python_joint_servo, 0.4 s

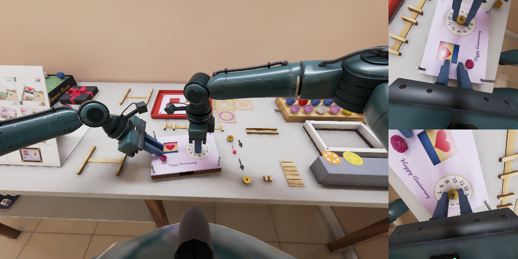R joints 97 13 -108 87 97 -75 166, 464 -13 43, 0 -1 -100, 100 -7 0, 22. L joints 70 55 -82 107 100 -51 -40, 448 112 44, 9 -64 -77, -99 -12 -1, 17. Torso joints 325. Base. Head 0 44. Camera 111 0 457, 72 0 -69, 0 -100 0
right.servo_j([1.684, 0.228, -1.878, 1.517, 1.697, -1.306, 2.897])
right.gripper.move(0.022)
left.servo_j([1.217, 0.954, -1.438, 1.875, 1.750, -0.897, -0.697])
left.gripper.move(0.017)
torso.move(0.325)
base.move(0.000, 0.000, 0.000)
head.move(0.000, 0.768)

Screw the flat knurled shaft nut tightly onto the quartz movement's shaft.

right.servo_j([1.684, 0.224, -1.876, 1.511, 1.698, -1.308, 2.930])
right.gripper.move(0.037)
left.servo_j([1.213, 0.951, -1.443, 1.871, 1.746, -0.899, -0.699])
left.gripper.move(0.018)
